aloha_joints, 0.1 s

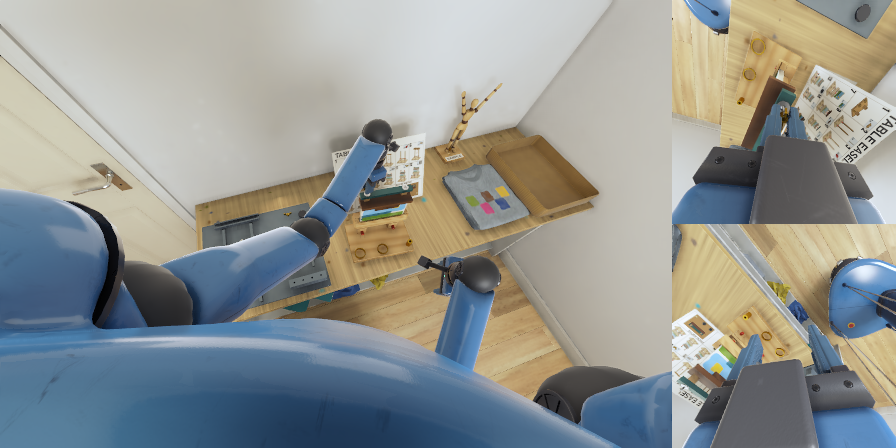R joints 6 -17 135 0 -103 85, 360 -244 1029, 25 -3 -97, -97 2 -25, 66. L joints -21 38 72 0 -109 150, 609 18 1073, 0 0 -100, 78 63 0, 12. Torso joints 826. Base. Camera 94 15 1734, 47 10 -88, 21 -98 0
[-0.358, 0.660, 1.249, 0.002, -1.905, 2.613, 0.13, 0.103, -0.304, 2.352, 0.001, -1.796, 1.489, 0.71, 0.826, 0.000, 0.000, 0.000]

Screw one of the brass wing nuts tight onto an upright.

[-0.358, 0.658, 1.245, 0.002, -1.899, 2.613, 0.00, 0.102, -0.304, 2.352, 0.001, -1.796, 1.489, 0.71, 0.826, 0.000, 0.000, 0.000]
